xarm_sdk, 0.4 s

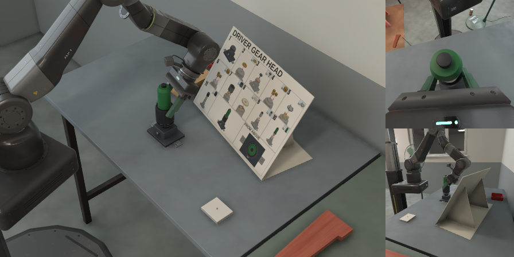R 447 -247 893, -56 27 -79, 44 90 0, 58. Base. Camera -606 -1080 2022, 61 42 -67, 57 -82 0
arm.set_servo_cartesian([446.8, -247.2, 892.8, 179.8, -38.2, 154.1])
arm.set_gripper_position(447)
base.move(0.0, 0.0, 0.0)

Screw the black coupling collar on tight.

arm.set_servo_cartesian([444.5, -247.2, 893.0, 179.7, -38.8, 119.8])
arm.set_gripper_position(372)
base.move(0.1, 0.1, 0.0)
